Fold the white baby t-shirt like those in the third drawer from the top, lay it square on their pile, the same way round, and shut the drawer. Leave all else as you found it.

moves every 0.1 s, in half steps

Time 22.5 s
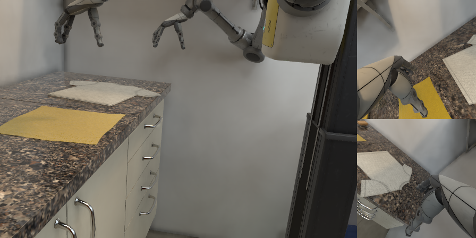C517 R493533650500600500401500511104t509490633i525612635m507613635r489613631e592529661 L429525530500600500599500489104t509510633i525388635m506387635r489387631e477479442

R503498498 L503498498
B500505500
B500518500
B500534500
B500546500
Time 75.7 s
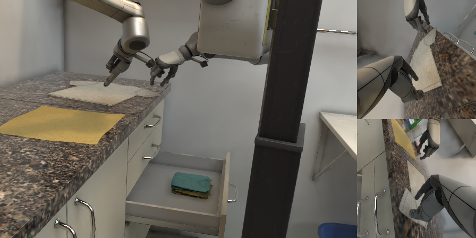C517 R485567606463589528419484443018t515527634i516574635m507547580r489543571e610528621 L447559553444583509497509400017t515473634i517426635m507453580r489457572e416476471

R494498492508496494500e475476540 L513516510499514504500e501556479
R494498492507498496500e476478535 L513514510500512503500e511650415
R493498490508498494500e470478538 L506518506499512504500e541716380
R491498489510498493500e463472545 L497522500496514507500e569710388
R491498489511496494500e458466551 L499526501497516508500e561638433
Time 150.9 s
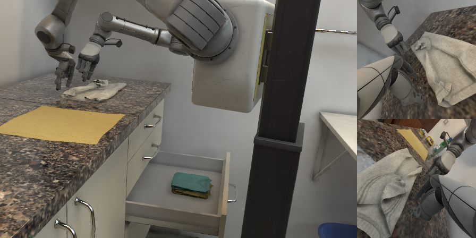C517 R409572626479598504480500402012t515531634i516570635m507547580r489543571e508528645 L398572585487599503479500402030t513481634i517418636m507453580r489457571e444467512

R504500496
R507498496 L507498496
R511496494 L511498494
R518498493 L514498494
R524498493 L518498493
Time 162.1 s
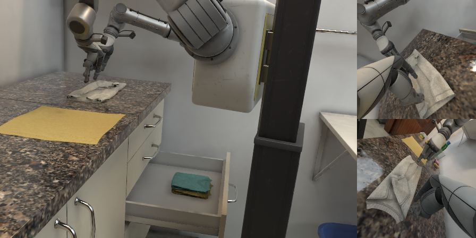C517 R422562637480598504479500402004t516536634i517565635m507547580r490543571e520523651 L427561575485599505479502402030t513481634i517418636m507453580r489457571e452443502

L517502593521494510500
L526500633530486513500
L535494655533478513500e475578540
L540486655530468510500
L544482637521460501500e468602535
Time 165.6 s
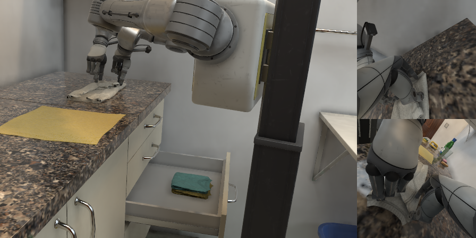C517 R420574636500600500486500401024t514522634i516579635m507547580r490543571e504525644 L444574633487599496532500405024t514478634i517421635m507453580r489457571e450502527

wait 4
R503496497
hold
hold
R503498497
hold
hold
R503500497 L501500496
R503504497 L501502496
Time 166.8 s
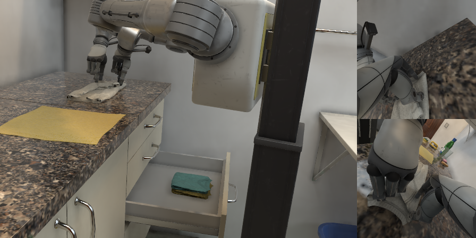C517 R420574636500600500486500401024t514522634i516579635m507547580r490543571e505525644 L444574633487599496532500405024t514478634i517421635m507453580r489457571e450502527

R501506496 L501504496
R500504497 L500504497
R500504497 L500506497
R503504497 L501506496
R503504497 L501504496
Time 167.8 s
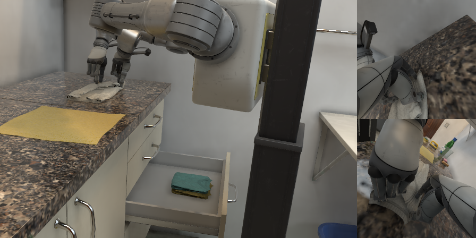C517 R420576635500600500486500401024t514522634i516578635m507547580r490543571e505526643 L443576633487599496532500405024t514478634i517421635m507453580r489457571e450504528

R501506499
hold
L500504497
Ri500501501 Lt500501500
hold
Ri500502501
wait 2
R501506496t501504500i500496500 L501504496t500497500i500503500
R500506494t501505500i500494500 L500504494t501495500i500505500
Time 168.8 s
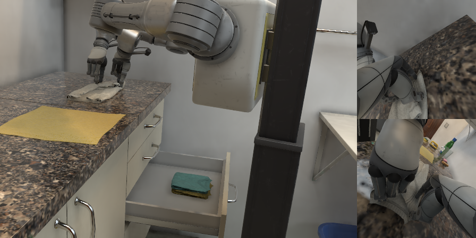C517 R420576635500600499486499401022t514524634i516578636m507547580r490543571e504526643 L444576633487599496532500405023t514477634i516422635m507453580r489457571e450504528

R500504492t501505500 L500502492
R500504492t501504500i500494500 L500504492t501496500i500505500
R500506494t501504500i500494500 L499504493t501496500i500505500
R500506494t501504500i500494500 L499504493t501496500i500505500
R501506493t501504500i501493500 L499504490i500505500
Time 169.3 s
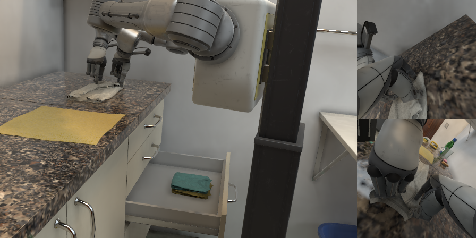C517 R420576634500600499486499401013t515529634i516571636m507547580r490543571e504527643 L444576632487599496532500405014t515471634i516428636m507453580r489457571e449503527

R501506493t501504500i501493500 L499506490t500496500i500506500
R500506494t501504500i501493500 L497506492t500497500i500506500
R500506494t501505500i501492499 L497506492t501497501i501506500
R501508493t501505500i501492499 L497506492i501507500
R501508493t501505500i501492499 L497506492t501497501i501507500
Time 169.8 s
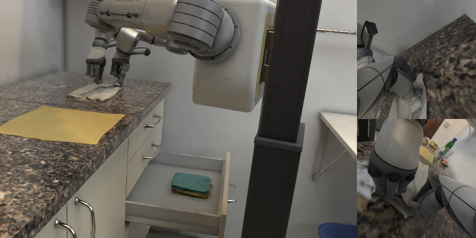C517 R420576632500600499486499401004t516535635i517562636m507547580r490543571e505527643 L443576630487599496532500405005t516466634i517436636m507453580r489457571e448502525

R501506493t501505500 L497506492t501496500i501507499
R501506493t501506500i501494500 L499506493t501495500i501508499
R500508494t501506499i501494499 L499506493t501495500i501507499
Rt501503499i501493498 Lt501495500i501507499
R501506496t501508498i501493498 Lt501494500i501508498
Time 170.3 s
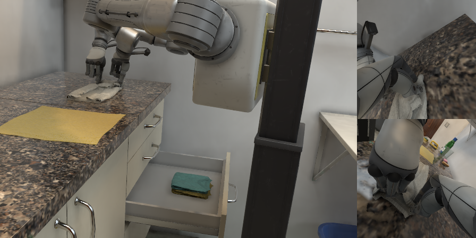C517 R420576632500600500486500401000t516536635i518555635m507547580r490543571e505527643 L443576629487599496532500405000t516462635i518441637m507453580r489457571e447502524

Rt502519494i502485494m500500498r499500498 Lt501493498i502509497
Rt503529490i504477489m500500496r499500497 L499506496t502483494i503519493m500500497r500499497
Rt504531488i506473487r500500497 Lt503473489i505528488r500500497
R500506497t504530488m500500497r500500497 L500504497t503471488i505529486m500500496r500500497
Rt504530488m500500497r500500497 Lt503472488m500500497r500500497
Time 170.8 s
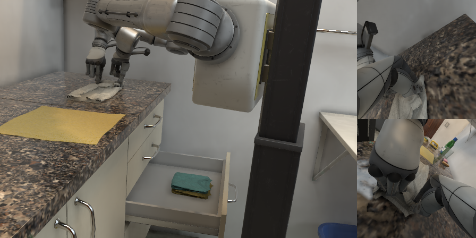C517 R420576632500600500486500401000t516538635i518556636m507547576r489544567e505527643 L443576629487599496532500405000t517461635i518444636m507453577r489457568e447502524

Rt504530488m500500497r500500497 L500506497t503471488m500500497r500500497
R500504497t504530488m500500497r500501497 Lt503472488m500500497r500500497
Rt504530488m500500497r500501497 Lt503472488m500500497r500499497
Rt504530488m500500497r500501497 Lt503472488m500500497r500499497
Rt504530488m500500497r500501497 Lt503472488m500500497r500499497
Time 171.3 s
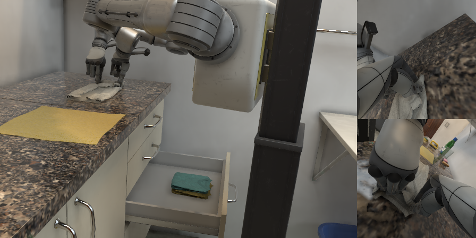C517 R420576632500600500486500401000t516538635i518556636m507547571r489545562e505527643 L443576629487599496532500405000t517461635i519444636m507453572r489455563e447502524

Rt504530488m500501497 Lt503472488m500500497r500499497
Rt504530488r500501499 Lt503472488m500500497
Rt504530488m500501498r500501499 Lt503472488m500499498r500499499
Rt504530488 Lt503472488m500499498r500499499
R501502496t504529488 L501504496t503472488m500499499
R501498496503500500500t504529488 L501500496503500500500t503472488
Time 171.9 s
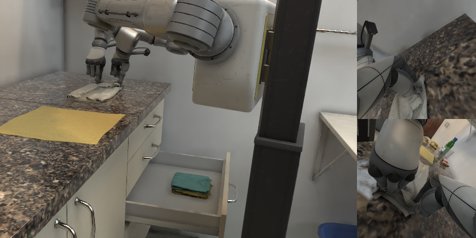C517 R420576632500600500486500401000t516538635i518556636m507548568r489546560e505527643 L443576629487599496532500405000t517461635i519444636m507452568r489454560e447502524

R501494496t504530488 L500496494t503472489
R500490494506500500500t504530488 L500492494504500499500t503472489
R500486494t504529488 L501486493506500500500t503472488i505528486
R501484493504500499500t504529488 L503484492t503472488
R501482490504500499500t504529488 L501482490504500499500t503472488
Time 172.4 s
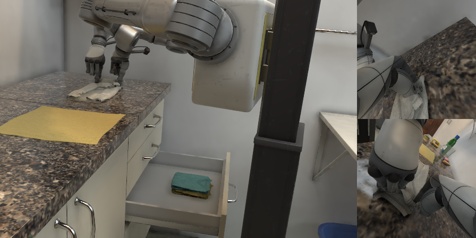C517 R419573631501600504486504401000t516538635i518556636m507548567r489546560e505526644 L443574629487599499532503405000t517461635i518444636m507452568r489454560e444499522

R501482490506500500500t504529488 L500480489504500499500t503472489
R500480489506500500500t504529488 L499480487506500500500t503472489
R500478486506500500500t504529488 L500478486506500500500t503472489
R500478483506500500500t504529488 L501476484504500499500t503472489
R500476483506500500500t504529488 L500476483504500499500t503472489
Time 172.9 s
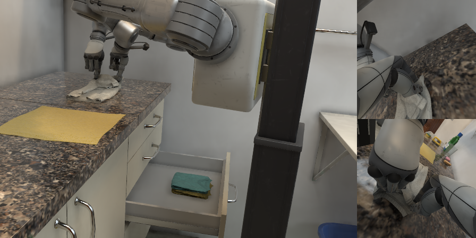C517 R419568628501600509486509401000t516538635i518556636m507548567r489546560e505523644 L442568626488599504532508406000t517461635i518444636m507452568r489454560e441495518

R499474482506500497500t504529488 L499474482506500500500t503472489
R497472477506500497500t504529488 L499472479506500500500t503472489
R497470475506500500500t504529488 L499470476506500497500t503472488
R498468473506500500500t504529488 L498470473506500497500t503472488
R498468473507500499500t504529488 L498470470506500500500t503472488
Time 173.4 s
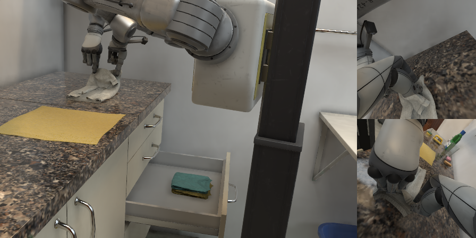C517 R418561623503599514486515402000t516538635i518556636m507548567r489546560e503520644 L442561621489599509532513406000t517461635i518444636m507452568r489454560e436489512

R498470470507500499500t504529488 L497468469506500500500t503472489
R497470469507500499500t504529488 L496468467506500500500t503472489
R496468465507500499500t504529488 L496468467506500497500t503472489
R497470463507500499500t504529488 L497470466506500497500t503472488
R496472462507500499500t504529488 L497472463507500499500t503472488
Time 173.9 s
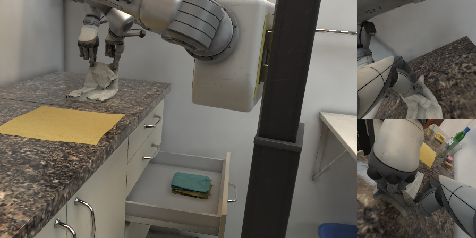C517 R417554615504598521486521403000t516538635i518556636m507548567r489546560e500516642 L440553613490598515532518407000t517461635i518444636m507452568r489454560e431482502

R497478472506500500500t504529488 L498478470t503472488
R499488484t504529488 L500490483t503472489
R501496496t504530488 Lt503472489
Rt504530488 L501500499t503472489
Rt504530488 Lt503472488
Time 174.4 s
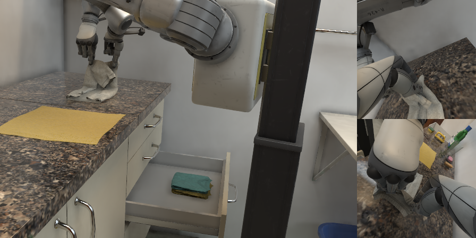C517 R417552613504597523486523404000t516538635i518556636m507548567r489546560e498515642 L440551610490598516532519407000t517461635i518444636m507452568r489454560e429480499

Rt504529488 Lt503472488
Rt504529488 Lt503472488
Rt504529488 Lt503472489
R501494490t504530488 L501494490503500500500t503472489
R499488476506500500500t504530488 L499488476506500500500t503472489
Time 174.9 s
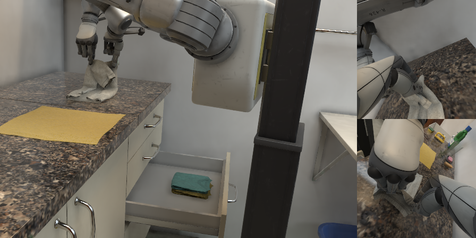C517 R417551612504597523486523404000t516538635i518556636m507548567r489546560e498515642 L440551609490598517533520408000t517461635i518444636m507452568r489454560e429480498

R496484462508500500500t504529488 L496484462506500500500t503472488
R494486455507500499500t504529488 L496484456507500499500t503472488
R494490458507500499500t504530488 L496490459507500499500t503472488
R496494462507500499500t504530488e476488485 L494496460507500499500t503472488
R497500460507500499500t504530488e479496485 L497502460t503472489
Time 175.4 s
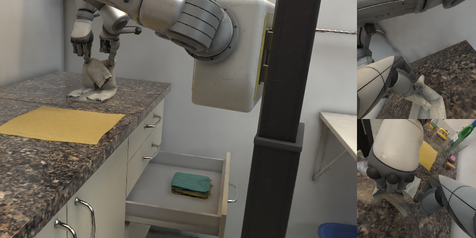C517 R415549602505595530486530406000t516538635i518556636m507548567r489546560e493512638 L438548599491597524533526409000t517461635i518444636m507452568r489454560e424479487

R496506459507500499500t504530488e476500482 L496504459504500499500t503472489
R496508459508500500500t504530488 L496508459507500499500t503472489
R496512462508500500500t504530488 L497512460507500499500t503472488
R496516462506500500500t504530488 L497516463507500499500t503472488
R496520465506500500500t504530488 L496520465506500500500t503472488
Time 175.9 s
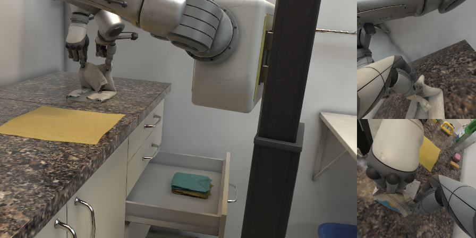C517 R414552592505593536486537408000t516538635i518556636m507548567r489546560e488513634 L437552590492595530533531411000t517461635i518444636m507452568r489454560e420483476

R497522466507500499500t504530488 L497522466506500500500t503472488
R497522469507500499500t504530488 L496522467507500499500t503472489
R497522469507498499500t504530488 L497524469t503472489
R497524472506498500500t504530488 L497524472504500499500t503472488
R498522473507500501500t504530488 L500522475506500500500t503472488
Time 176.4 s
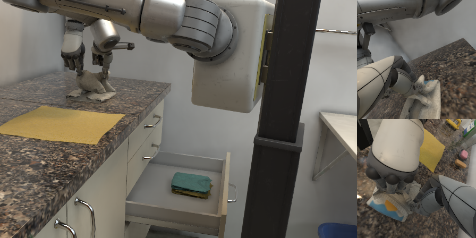C517 R413559584506591542487542410000t516538635i518556636m507548567r489546560e484516630 L436558582492594534533535412000t517461635i518444636m507452568r489454560e416491467

R499522476508500500500t504530488 L499522476507500499500t503472488
R499520479507500499500t504530488 L499522479507500499500t503472489
R500522480506500500500t504530488 L500520480506500500500t503472489
R500520483506500500500t504530488 L500518483506500500500t503472488
R500518486506500500500t504530488 L500518486506500500500t503472488
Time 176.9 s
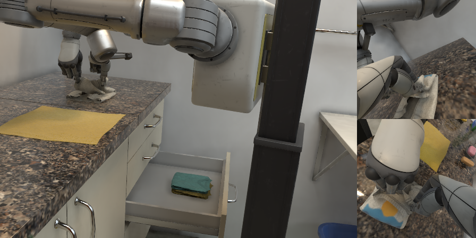C517 R412565580507588548487548413000t516538635i518556636m507548567r489546560e481518626 L435564578493592540533539414000t517461635i518444636m507452568r489454560e415500460

R499516487506500500500t504530488 L501518487506500500500t503472488
R500516489504500499500t504530488 L500516489504500499500t503472489
R501514490504500499500t504530488 L499514490504500499500t503472489
R501512493506500500500t504530488 L500512492504500499500t503472489
R501512496506500500500t504530488 L501512493506500500500t503472488
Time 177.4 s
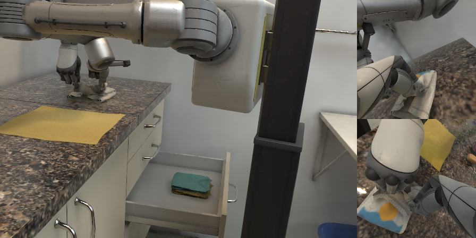C517 R412569578508585552488552416000t516538635i518556636m507548567r489546560e479520623 L435568575494590543534543416000t517461635i518444636m507452568r489454560e414507455

R501510496t504530488 L501510496t503472488
R501510496503500500500t504530488 L503510497503500500500t503472488
R501510499503500500500t504530488 L501510499503500500500t503472488
R501508499503500500500t504530488 L501508499503500500500t503472488
R501504499503500500500t504530488 Lt503472489
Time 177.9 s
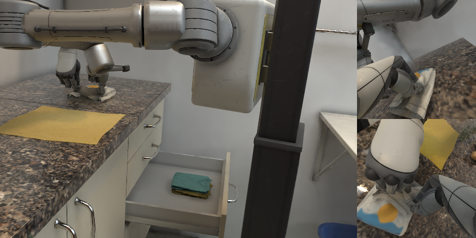C517 R412572577508584554488554417000t516538635i518556636m507548567r489546560e478521622 L435571575494589546534545417000t517460635i518444636m507452568r489454560e415512453

Rt504530488 Lt503472489
R503498500t504530488 Lt503472488
Rt504530488 Lt503472488
Rt504530488 Lt503472488
Rt504530488 Lt503472488
R503500500t504530488 L503498500t503472489
Rt504530488 Lt503472489
Rt504530488 Lt503472488
Rt504530488 Lt503472488
Rt504530488 Lt503472488
Rt504530488 Lt503472488
Rt504530488 Lt503472489
Rt503530488i505473487 Lt503472489
Rt503524491i504479491m500500502r500500502 L501498501t502478491i504522490m500500502r500500502
R500496500t501510496i501495497m500499506r500499506 L501496501t500492496i501505497m500501506r500501506
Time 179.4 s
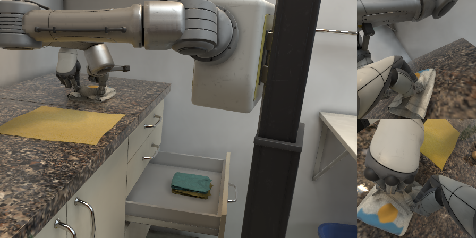C517 R412572577508584554488555417000t516538635i518556636m507548568r489546560e478521622 L435571575494589546534545417000t517461635i518444636m507452568r489454560e415512454

Rt500497499i499510500m500499511r500498509 Lt499504499i498489500m500502509r500503510
R503494500t499495499i498514500m500499510r500500507 L503496497t499507500i498488500m500500507
Rt499494499i498513499r500499505 L503494497t499508500i499488499m500499504r500501505
R501494499t499495500i499507500r500499503 Lt499505501i499494500m500500502r500500502
Rt500499500i500501500m500500501 Lt500501500i500499500m500500502
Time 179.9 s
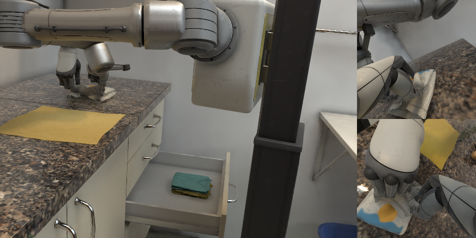C517 R412571578508584554488555417009t516533634i516570635m507547580r489544570e478521622 L435570575494589546534545417010t516468634i517431635m507452578r489456571e415511454

Ri500502500 Lm500500502r500500501
Rt501506499i501497499 Lm500500502
Rt501510498i501492498m500500497r500500497
Rt501513497i501489497
Rt501511497i501490497m500500496r500500497
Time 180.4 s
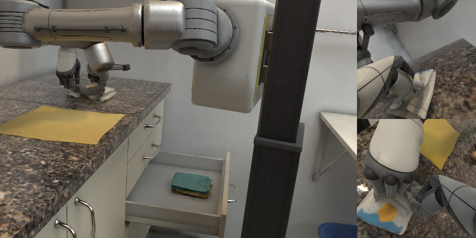C517 R412571578508584554488555417000t517541632i517563633m507547577r489544569e478521622 L435570575494589546534545417009t516467634i517432635m507453580r489456571e415511454

Rt500505499i501495499m500500497r500500497
Rt499501500i500499500m500500497r500500497
Rt499499501i500501501m500500497r500500497
R503494497m500500497r500501497 L501494499
R501490493t499499501i499502501r500501499 L503490494
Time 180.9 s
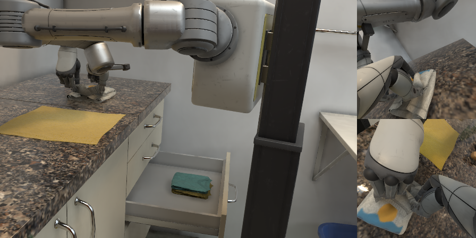C517 R412570577508584554488555417000t517540634i517564635m507547573r489544564e478521622 L435569575494589546534545417009t516467634i517432635m507453580r489456571e415511454

R501482487m500500501r500501501 L503484489
R499476482m500500502r500500503 L503476486
R500472480m500500503 L504472484
R500472483m500500503r500499503 L504470484
R500476489497500500500 L504476490
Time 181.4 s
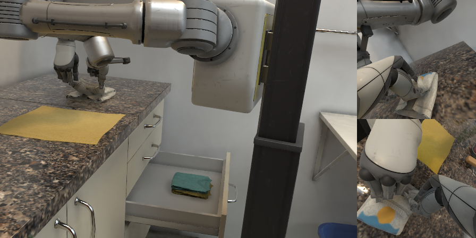C517 R411564573508584554488555417001t517539634i517566635m507547576r489544568e476518620 L435563572494589546534545417009t516467634i517432635m507453580r489456571e414506450

R501480496493500501500m499500502r500499502 L504482496497500500500
R503486503490500501500t499496500m499500502r500500503 L501486501493500501500
R503488508487500501500t499494500i500503500m500500502r500500503 L501488504490500501500
R503490508489500503500m500500502 L504492507490500501500
Rm500500502 L504494504493500501500
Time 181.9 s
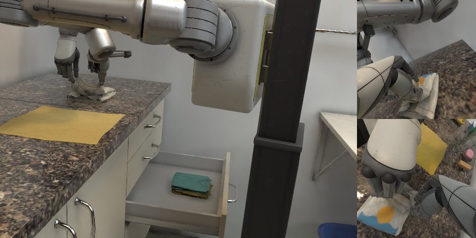C517 R411562574506588546487547412007t516534634i517568635m507547579r489544571e478518623 L435561572493591540533540415009t516467634i517432635m507453580r489456571e415499453

R503496500
Rm500500501
R501498499
R501500499
R503498500 L503496500
R503494500 L503492500
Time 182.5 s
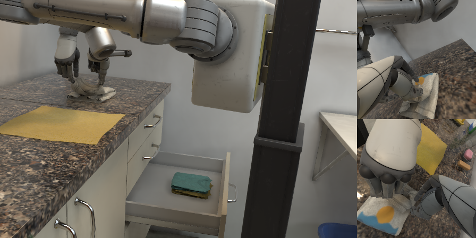C517 R411562574507588546487547412008t516533634i517568635m507547580r489544571e478518623 L436560572493592539533539414009t516467634i517432635m507453580r489456571e415498454

R503486503497500500500 L503488503497500500500
R503478506496500501500 L504480507496500501500
R504474513493500501500 L506474511493500501500
R506474517493500501500 L506474514493500501500
R506478520490500501500 L503478517493500501500
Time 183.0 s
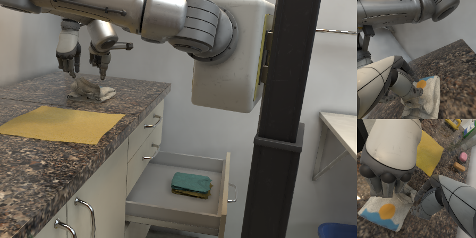C517 R411557576506590542487543411008t516533634i517568635m507547580r489544571e480516625 L436556574492593535533536413009t516467634i517432635m507453580r489456571e416490458

R506488520490500501500 L504486518490500501500
R506496523490500501500 L504494521490500501500
R506498525490500501500 L506498523490500501500
R507498527490500501500 L506500525490500501500
R507498530489500503500 L504500527490500501500
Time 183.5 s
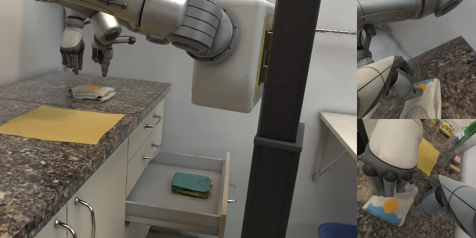C517 R412555583504594533486534407008t516533634i517568635m507547580r489544571e485517631 L437554580491596527533528410009t516467634i517432635m507453580r489456571e418484468

R507500530487500501500 L506502528492500503500
R507502533489500500500 L506504531492500503500
R509504534490500501500 L504508530490500501500
R507504533490500501500 L506508528492500500500
R507504527493500501500 L506506523494500500500
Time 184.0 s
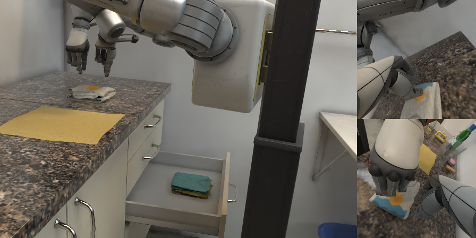C517 R414557592503597523486523404008t516533634i517568635m507547580r489544571e491520636 L437556589490598518532520408009t516467634i517432635m507453580r489456571e421481480

R504504516496500501500 L503504514496500501500
R501500507 L501502507
hold
hold
R503498497
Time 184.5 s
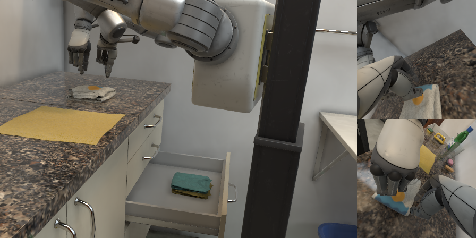C517 R414557594503598521486521403008t516533634i517568635m507547580r489544571e493520637 L438557591490598516532519407009t516467634i517432635m507453580r489456571e422481483

hold
hold
hold
R501498496 L501498496
hold
L501498496
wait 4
Re496494496 Le500498503
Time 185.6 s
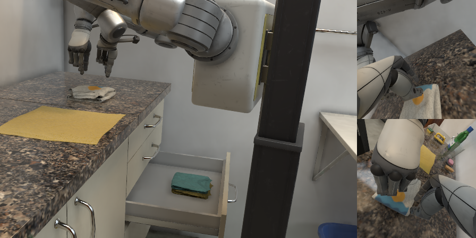C517 R414557594503598521486521403008t516533634i517568635m507547580r489544571e493520637 L438557591490598516532519407009t516467634i517432635m507453580r489456571e422481483

Re496492496 L503500497e500496506
Re499492496 Le497496506
Re497492494 Le497498506
Re497488494 Le497496506
R501500496e497488494 L500500497e497496506
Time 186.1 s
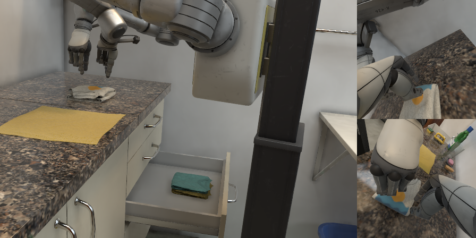C517 R414557594503598521486521403008t516533634i517568635m507547580r489544571e494518637 L438558591490598516532518407009t516467634i517432635m507453580r489456571e422479484

Re499486496 Le497494506
R501500496500500500500e500486494 Le497494506
Re499482493 Le497494506
Re499480493 Le497492506
R501500499e500482494 Le497494506
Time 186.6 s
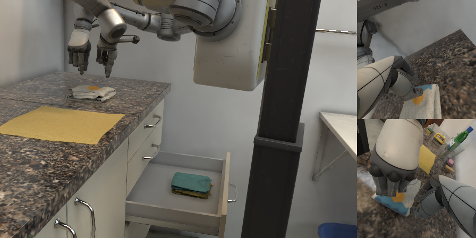C517 R414557594503598521486521403008t516533634i517568635m507547580r489544571e494513636 L438558591490598516532518407009t516467634i517432635m507453580r489456571e421476485

Re499484493 Le499494504
Re500484492 Le499494504
Re500482492 Le500494506
Re500480492 Le500494506
Re499480490 Le500494506
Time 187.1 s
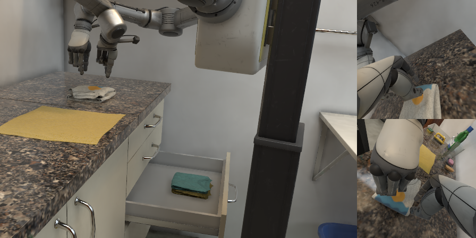C517 R414558594503598521486521403008t516533634i517568635m507547580r489544571e495508635 L438558591490598516532518407009t516467634i517432635m507453580r489456571e421474486

Re499480490 Le501492504
R503498497500500500500e499480490 Le501492504
Re499480490 Le501494504
Re497480489 Le503492503
Re497478489 Le504492504
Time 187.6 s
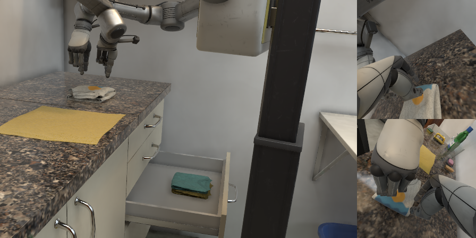C517 R414558594503598521486521403008t516533634i517568635m507547580r489544571e496502634 L437558591490598516532518407009t516467634i517432635m507453580r489456571e421472487

R501496499e497480489 L503496497e504494504
Re496486490 Le503496503
Re496490493 Le503496503
Re496492493 Le501496501
R500494497
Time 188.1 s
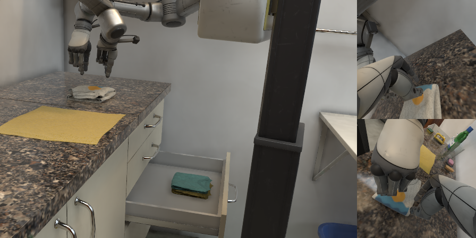C517 R414558594503598521486521403008t516533634i517568635m507547580r489544571e497498632 L438558591490598516532519407009t516467634i517432635m507453580r489456571e422470488

hold
R501496496
hold
hold
R503496503499502501500 Lt500502500i500498500
R503494511497504503500 Lt499505500i499495500
